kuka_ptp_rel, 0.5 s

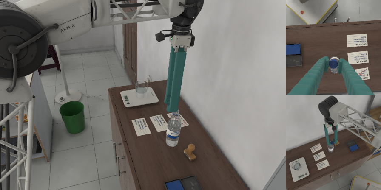R joints 23 12 82 -1 86 -147, 711 -275 268, -2 0 -100, 82 57 -2, 30. Torso joints 190. Camera 23 -495 829, 71 37 -59, 48 -88 2

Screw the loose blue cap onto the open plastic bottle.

PTP_REL {A1 -0.19, A2 0.28, A3 -0.40, A4 0.00, A5 -0.13, A6 -0.87}
GRIP(0.0)
